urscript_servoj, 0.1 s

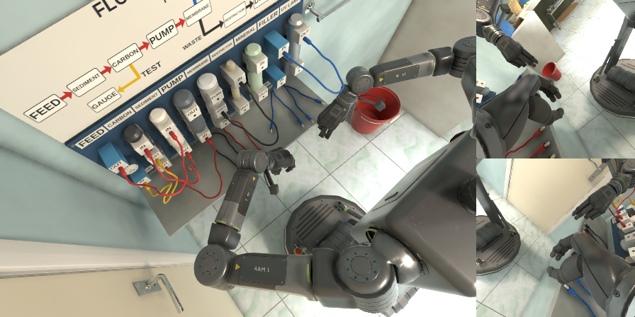R joints 54 56 -77 112 -87 54 130, 338 -145 57, 0 0 -100, -8 100 0, 21, tips 15 29 124, 23 64 125, 6 65 125, -10 40 66, -21 39 59. L joints 58 46 -78 107 -86 60 128, 345 96 64, 0 -1 -100, 23 97 -1, 20, tips 15 -29 124, 24 -64 125, 6 -65 125, -10 -40 66, -22 -39 60. Torso joints 378. Base. Camera 151 342 972, 35 -16 -92, -64 -76 -11
servoj([0.9467, 0.9817, -1.3460, 1.9498, -1.5146, 0.9461, 2.2607]) # right
rq_move(200) # right
set_thumb([0.015, 0.029, 0.124]) # right
set_index([0.023, 0.064, 0.125]) # right
set_middle([0.006, 0.065, 0.125]) # right
set_ring([-0.010, 0.040, 0.066]) # right
set_little([-0.021, 0.039, 0.059]) # right
servoj([1.0059, 0.8006, -1.3620, 1.8746, -1.5045, 1.0416, 2.2310]) # left
rq_move(201) # left
set_thumb([0.015, -0.029, 0.124]) # left
set_index([0.024, -0.064, 0.125]) # left
set_middle([0.006, -0.065, 0.125]) # left
set_ring([-0.010, -0.040, 0.066]) # left
set_little([-0.022, -0.039, 0.060]) # left
set_torso([0.378])
set_base([0.000, 0.000, 0.0000])

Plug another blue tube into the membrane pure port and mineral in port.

servoj([0.9408, 0.9930, -1.3423, 1.9465, -1.5003, 0.9426, 2.2392]) # right
rq_move(201) # right
set_middle([0.006, 0.064, 0.125]) # right
set_ring([-0.010, 0.040, 0.067]) # right
set_little([-0.021, 0.039, 0.060]) # right
servoj([1.0111, 0.7880, -1.3662, 1.8742, -1.5149, 1.0439, 2.2483]) # left
set_index([0.024, -0.065, 0.125]) # left
set_ring([-0.010, -0.040, 0.067]) # left
set_little([-0.021, -0.039, 0.060]) # left
set_base([0.000, -0.027, 0.0023])
